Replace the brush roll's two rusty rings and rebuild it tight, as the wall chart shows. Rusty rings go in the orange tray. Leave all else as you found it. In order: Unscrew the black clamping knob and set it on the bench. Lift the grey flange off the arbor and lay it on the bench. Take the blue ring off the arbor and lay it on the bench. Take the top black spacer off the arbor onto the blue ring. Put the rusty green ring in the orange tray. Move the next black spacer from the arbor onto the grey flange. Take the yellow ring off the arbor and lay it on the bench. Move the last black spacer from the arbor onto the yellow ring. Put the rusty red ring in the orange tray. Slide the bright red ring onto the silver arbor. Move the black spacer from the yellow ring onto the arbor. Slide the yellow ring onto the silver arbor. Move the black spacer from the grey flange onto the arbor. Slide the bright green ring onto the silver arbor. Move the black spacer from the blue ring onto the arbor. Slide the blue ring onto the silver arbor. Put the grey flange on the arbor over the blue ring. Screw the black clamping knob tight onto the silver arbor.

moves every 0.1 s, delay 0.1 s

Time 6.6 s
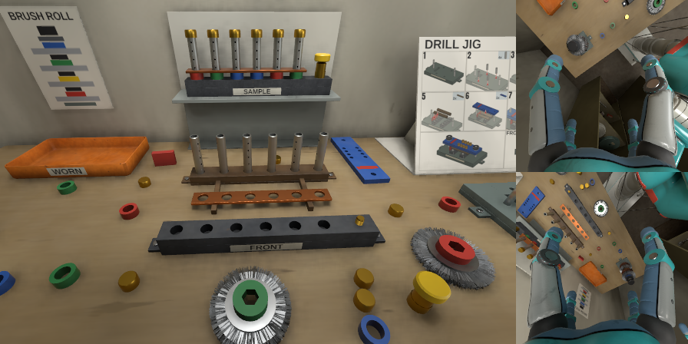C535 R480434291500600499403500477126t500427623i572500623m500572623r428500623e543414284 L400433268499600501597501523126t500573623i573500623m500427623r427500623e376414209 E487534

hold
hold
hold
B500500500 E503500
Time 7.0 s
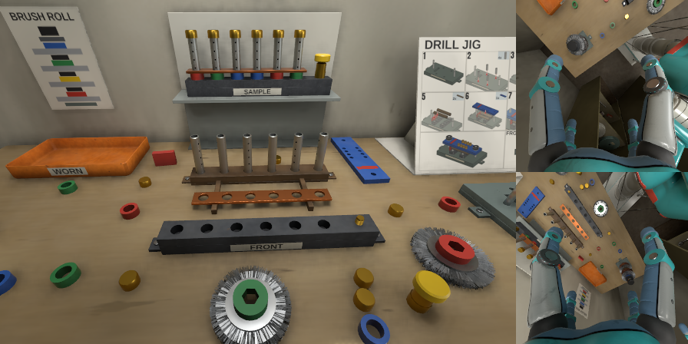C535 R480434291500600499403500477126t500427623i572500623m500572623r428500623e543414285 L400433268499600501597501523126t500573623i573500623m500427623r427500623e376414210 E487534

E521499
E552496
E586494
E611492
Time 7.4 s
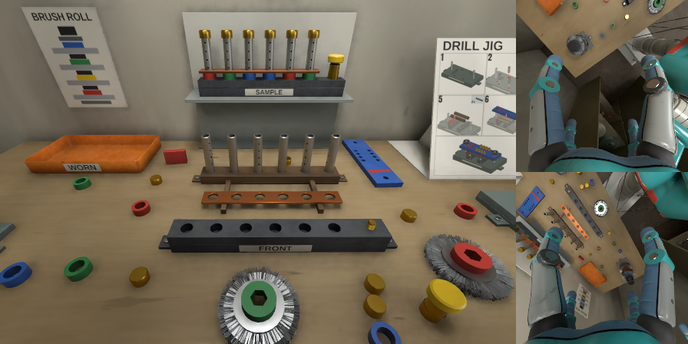C534 R485434292500600499401500485126t500427623i572500623m500572623r428500623e548414281 L404433275499600501599501515126t500573623i573500623m500427623r427500623e375414219 E491534

E620492
E609492
E581494
hold
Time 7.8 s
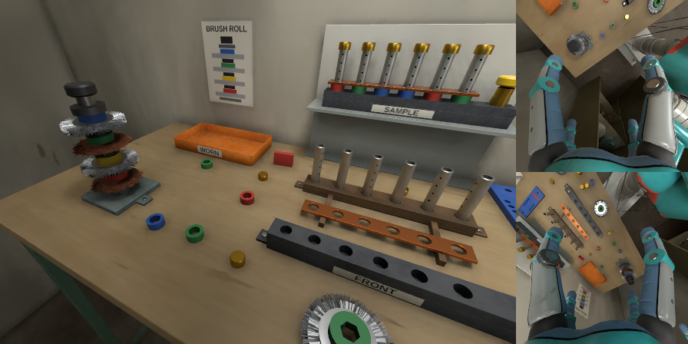C532 R518435292499600499405500532126t500427623i572500623m500572623r428500623e569415253 L438434314500600501595501468126t500573623i573500623m500427623r427500623e387415277 E519532

hold
hold
hold
hold
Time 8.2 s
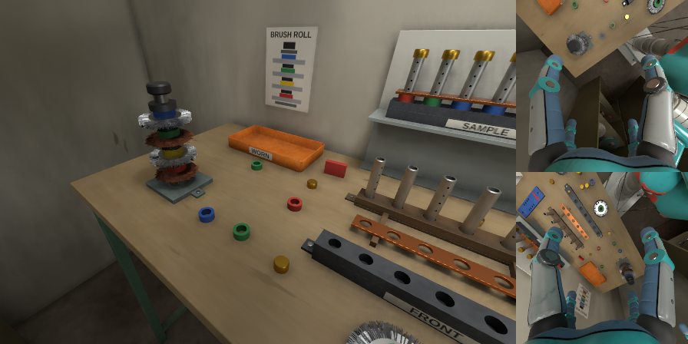C532 R528435288499600499411500546126t500427623i572500623m500572623r428500623e572415242 L453435322500600501589501454126t500573623i573500623m500427623r427500623e397416294 E528531

hold
hold
R509499494e511497494 L500499504500502500500t500492500i492500500m500508500r508500500
R520499488e523493486 L500501510500506500500t500488500i488500500m500512500r512500500
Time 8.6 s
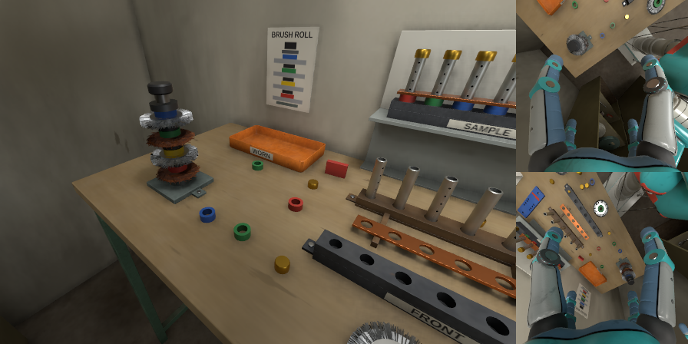C532 R528435288499600499412500547126t500427623i572500623m500572623r428500623e573415242 L454435322500600501589501454126t500573623i573500623m500427623r427500623e397416294 E528531

R534498481e535488475 L502514517500512500500t500489500i489500500m500511500r511500500
R544498476e540485465 L503531523500518500500t500491499i489500499m500511499r511500499
R550498473e542486458 L502544528500526500500t500494500i489500500m500511500r511500500
R553499472e543495460 L501551530500533499500t500495500i489500500m500511500r511500500
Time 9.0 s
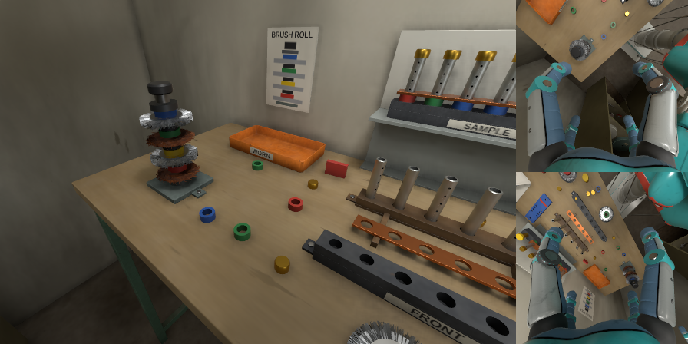C532 R542435281499600499412499547126t500427623i572500623m500572623r428500623e586410232 L454441329500600501579501439106t500560623i560500623m500440623r440500623e397418297 E528531

R554498470e542503464 L501554531500538499500t500495500i488500500m500512500r512500500
R555499470e539507464 L502554531500541499500t500494500i488500500m500512500r512500500
R555499471e532505459 L503554531500543500500t500492500i488500500m500512500r512500500
R553499471e528506460 L502554529501543499500t500491500i488500500m500512500r512500500
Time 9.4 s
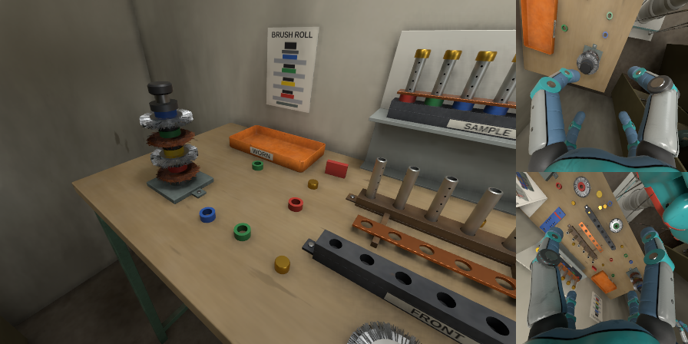C532 R565435269499600500411499547126t500427623i572500623m500572623r428500623e604410215 L455465343500600500537500407086t500553623i546500623m500454623r454500623e397427303 E528531

R550498472e523506461 L501556526501542499500t500491500i495500500m500505500r505500500
R545498475e517506465 L501557522500539499500t500492500i495500500m500505500r505500500
R535498480e512506474 L501556517500533499500t500488500i496500500m500504500r504500500
R524498487e508506484 L500551512500527499500t500496499i492500498m500508498r508500498
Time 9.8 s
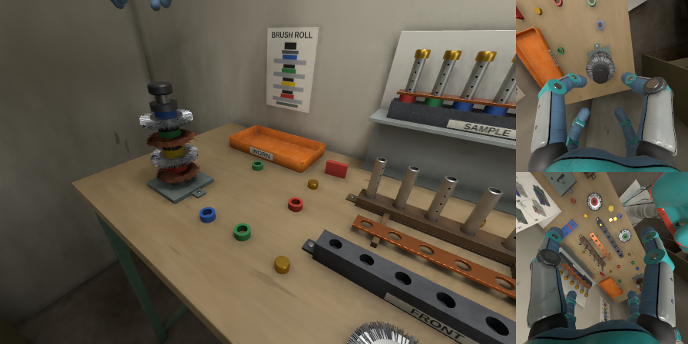C532 R587435257499600499412499547126t500427623i572500623m500572623r428500623e614413198 L456489355500600500477500403066t500543623i537500623m500463623r463500623e400435310 E528531

R512499493 L499540506501519500500t500485496i475500491m500525491r525500491
L500528502501511500500t500497499i496500499m500504499r504500499
L500513499t500486497i486500496m500514496r514500496
Lt500503502i512500504m500488504r488500504
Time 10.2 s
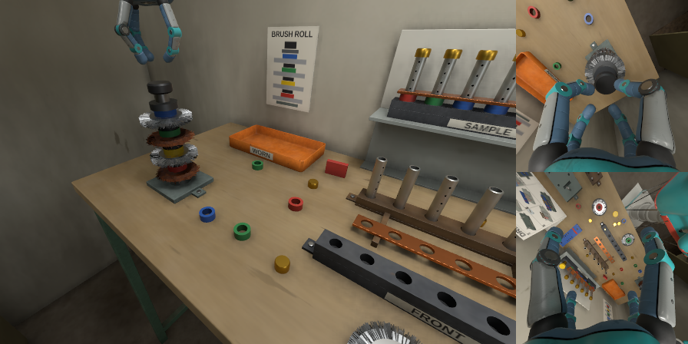C532 R593435254499600499411499546126t500427623i572500623m500572623r428500623e616414193 L456507358500600500449500414037t500530621i521500619m500479619r479500619e401441313 E528531

Li511500503m500489503r489500503
hold
hold
hold
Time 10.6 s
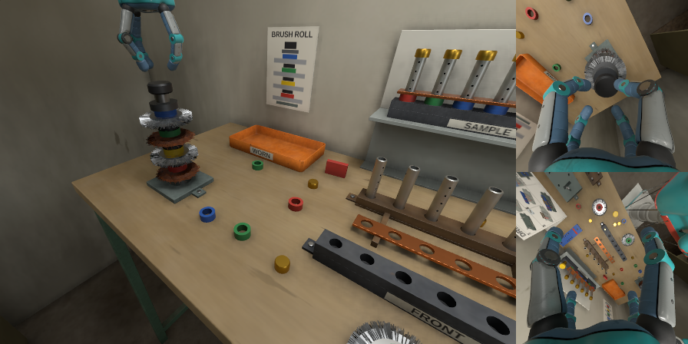C532 R593435254499600499411500547126t500427623i572500623m500572623r428500623e616414194 L456508358500600500449500414050t500532623i531500623m500469623r469500623e401442314 E528531

hold
hold
hold
R500498499
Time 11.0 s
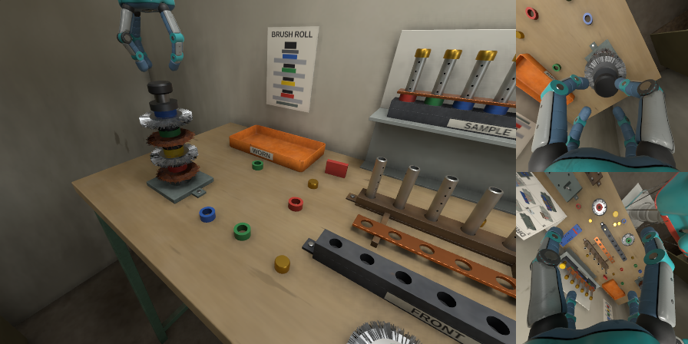C532 R593435254499600499412500547126t500427623i572500623m500572623r428500623e616414194 L456508358500600500449500414053t500533623i533500623m500467623r467500623e401442314 E528531

R499497498 L500497499
hold
hold
R500499499
hold
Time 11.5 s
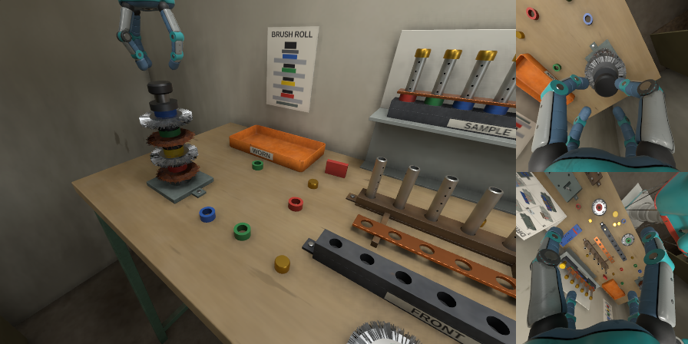C532 R593435253499600499411500547126t500427623i572500623m500572623r428500623e616414194 L456508358500600500449500414053t500533623i533500623m500467623r467500623e401441314 E528531

L498503499
L495510498
L494516498e498502500
L496518498
L499515498
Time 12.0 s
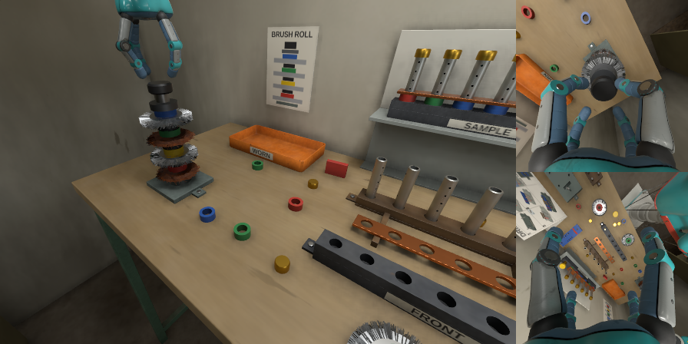C532 R593435253499600499411500547126t500427623i572500623m500572623r428500623e616414194 L454512358500600500449500414053t500533623i533500623m500467623r467500623e400442313 E528531

L499511499
L499506500
hold
hold
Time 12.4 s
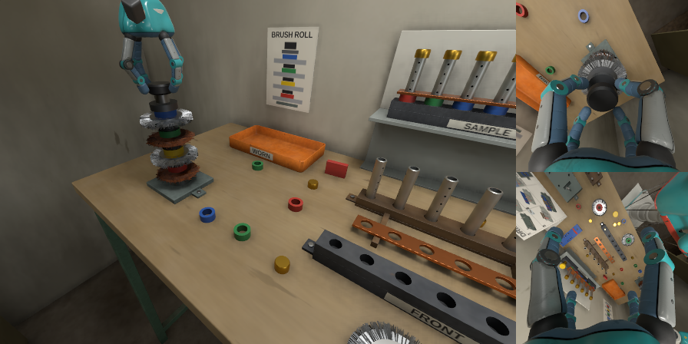C532 R593435253499600499412500547126t500427623i572500623m500572623r428500623e616414193 L454518357500600500449500414053t500533623i533500623m500467623r467500623e400444314 E528531

hold
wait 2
Lt500495500i495500500m500505500r505500500
hold
Lt500495500
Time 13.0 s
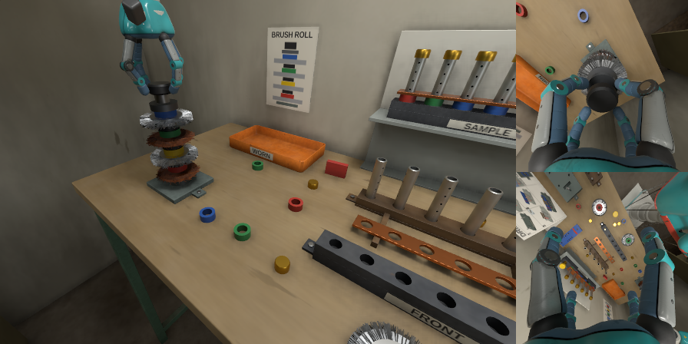C532 R593435253499600499412500547126t500427623i572500623m500572623r428500623e616414193 L454518358500600500449500414051t500532623i533500623m500467623r467500623e400444314 E528531

L500499499500499500500t500495500i495500500m500505500r505500500
Lt500495500i495500500m500505500r505500500
Lt500501500
Lt500501500i499500500m500502500r499500500
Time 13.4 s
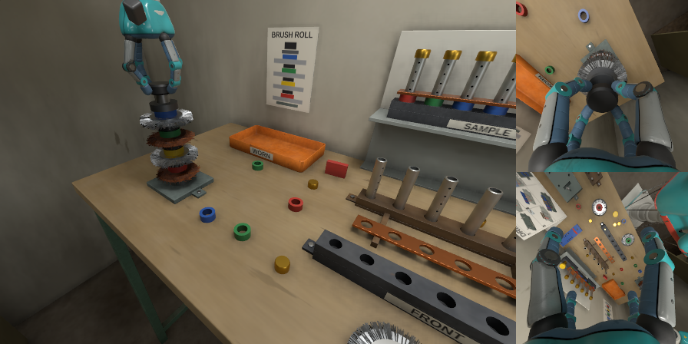C532 R593435253499600499412500547126t500427623i572500623m500572623r428500623e616414194 L454518357500600500450500414040t500527623i527500623m500473623r473500623e400444314 E528531

L500499500500495500500t500490496i487500495m500513495r513500495
L500499499500475500500t500480492i475500488m500525488r525500488
L499498499500454501500t500480492i475500488m500524488r526500488
L499498499500444501500t500481491i475500487m500525487r526500487e503495500
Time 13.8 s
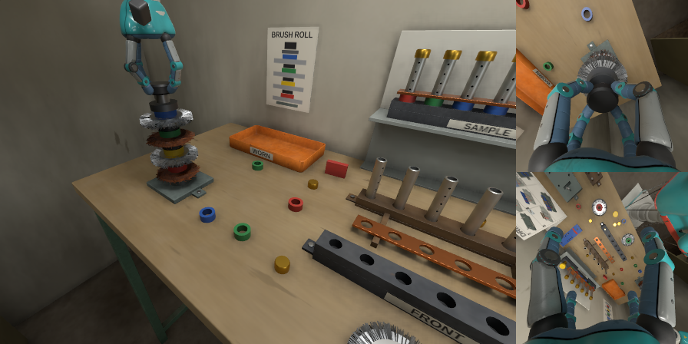C532 R593435253499600499412500547126t500427623i572500623m500572623r428500623e616414193 L454518357500600500463500407036t500525623i524500622m500476622r475500622e400444314 E528531

L500498500500441500500t500480490i473500485m500528485r528500485
L500498499500440500500t500479489i471500483m500529483r529500483
L500498499499441500500i472500484
L500498499499441501500t500478488i470500483m500530482r531500482e504494500
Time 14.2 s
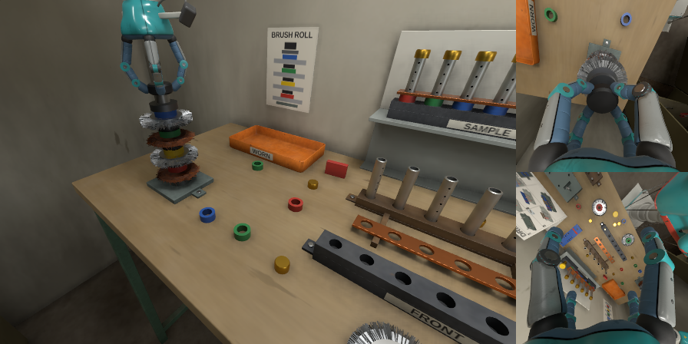C532 R593435253499600499412500547126t500427623i572500623m500572623r428500623e616414194 L454518357500600500545500411035t500524623i524500622m500476622r476500622e401443314 E528531

L500497499500440501500
L500497499500440501500
L500497499500441501500
L500497500500441501500e504494499
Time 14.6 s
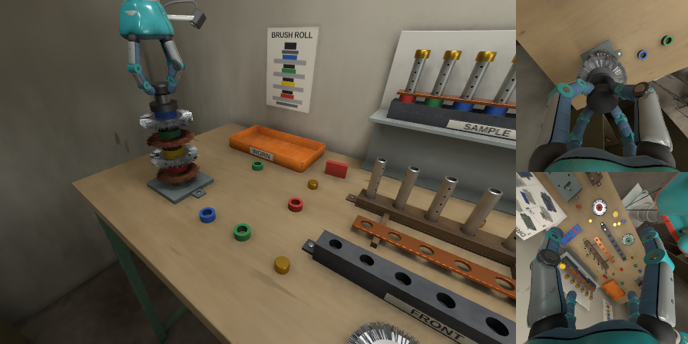C532 R593435253499600499412500547126t500427623i572500623m500572623r428500623e616414193 L454518357500600500597500477034t500524622i524500622m500476622r476500622e402441314 E528531

L500497500500441501500
L500497500500441500500t500477488i469499482m500532481r532499481
L500497500500441500500
L500497500500441501500e505493500
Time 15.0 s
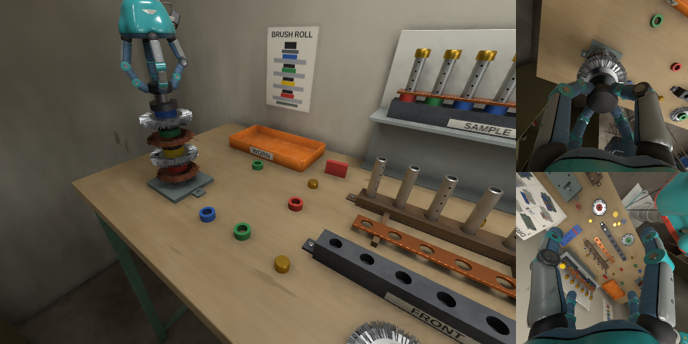C532 R593435253499600499412500547126t500427623i572500623m500572623r428500623e616414194 L454518357500600500580500559034t500524622i523500622m500476622r476500622e403439314 E528531

L501497500499441501500
L500497500499440500500
L500497500500440500500
L501497500500441501500
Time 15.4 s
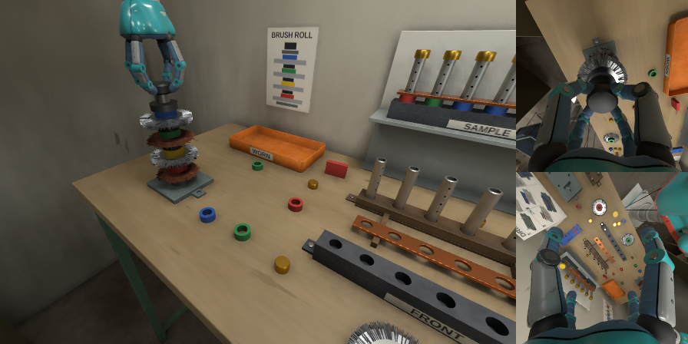C532 R593435253499600499412500547126t500427623i572500623m500572623r428500623e616414193 L454518357500600500506500600034t500524622i523500622m500476622r476500622e404437313 E528531

L501497500500441501500
L500497500500441500500
L500497500500441500500i469499482r532499481e498503500
L500497500499441500500i469499482r532499481
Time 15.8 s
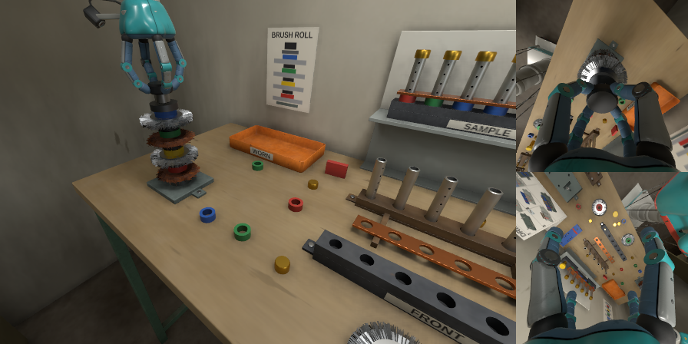C532 R593435253499600499412500547126t500427623i572500623m500572623r428500623e616414193 L454518357500600500428500569034t500524622i524500622m500476622r476500622e405435313 E528531

L500497501499442500500i469499482r532499481
L500497501500450501500i469498482r532498481
L500497500500461501500i469498481r532498481
L500497500500478500500i469498481r532498481
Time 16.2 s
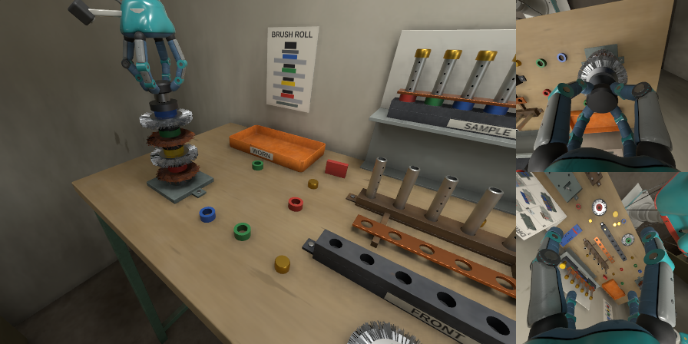C532 R593435253499600499411500547126t500427623i572500623m500572623r428500623e616414194 L454518357500600500400500495034t500524622i524500622m500476622r476500622e406435313 E528531

Li469498482r532498481
Li469498482r532498481
Li469498482r532498481
Lt500482491i475498487m500525486r525498487
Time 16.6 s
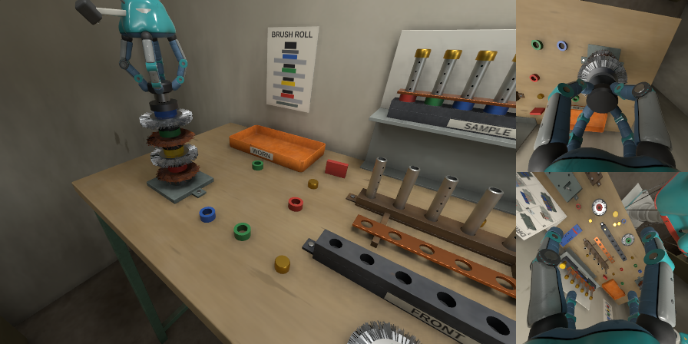C532 R593435253499600499411500547126t500427623i572500623m500572623r428500623e616414194 L454518357500600500403500476034t500524622i524500622m500476622r476500622e406434313 E528531

Lt500494498i491499497m500509497r509499497
Lt500501500i501500500m500499500r499500500
Lt500502500i502500500m500498500r498500500
L500498500500505500500t500503500i503500500m500497500r497500500
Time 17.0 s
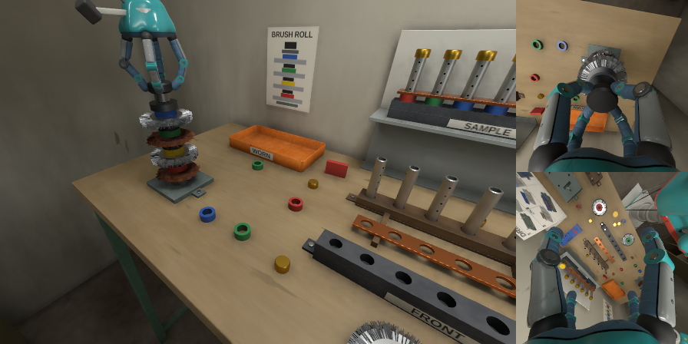C532 R593435253499600499411500547126t500427623i572500623m500572623r428500623e616414194 L454517357500600500403500476037t500526623i525500623m500475623r475500623e406434313 E528531

L500499500500525499500t500503500i503500500m500496500r496500500
L499500499500547499500t500505500i505500500m500494500r495500500
L499500499500558499500t500505500
L499499499500560500500t500503500i504500500m500496500r497500500
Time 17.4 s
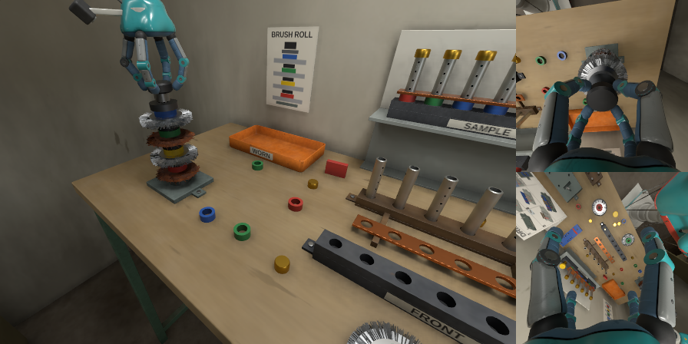C532 R593435253499600499412500547126t500427623i572500623m500572623r428500623e616414194 L455517357500600500401500511045t500530623i529500623m500471623r471500623e405436313 E528531

L500499499501560500500i502500500e498504501
L500499498501560499500
L500499499500560499500
L499499499500560499500e498504501
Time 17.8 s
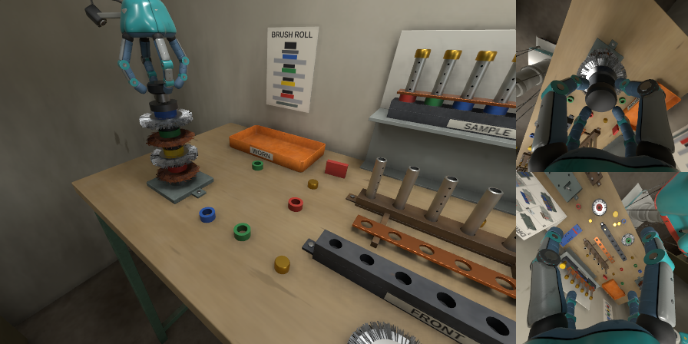C532 R593435253499600499411500547126t500427623i572500623m500572623r428500623e616414193 L455517357500600500446500584052t500533623i533500623m500468623r468500623e403438313 E528531

L499498500500560499500
L500498499501559499500
L500499499501560499500
L499499499500560499500e499503500
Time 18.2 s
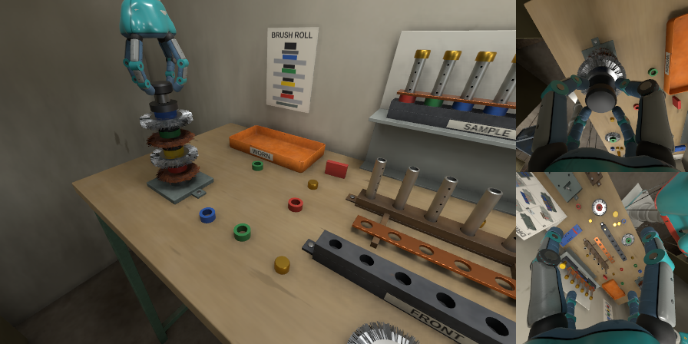C532 R593435253499600499412500547126t500427623i572500623m500572623r428500623e616414193 L454518357500600500530500595052t500533623i533500623m500468623r468500623e402441314 E528531

L499499499500560499500
L500498499501560499500
L500499499501560499500
L500499499500560499500e500502501
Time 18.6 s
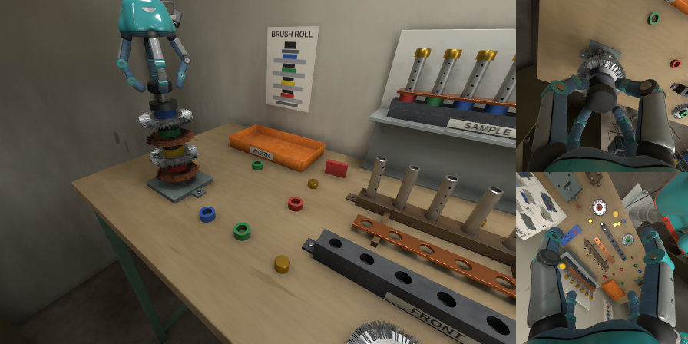C532 R593435253499600499412500547126t500427623i572500623m500572623r428500623e616414194 L454517357500600500593500537052t500533623i533500623m500468623r468500623e401442314 E528531

L500499499500560499500
L500498500501560499500
L499499499501560499500
L499499499500560499500e499502500
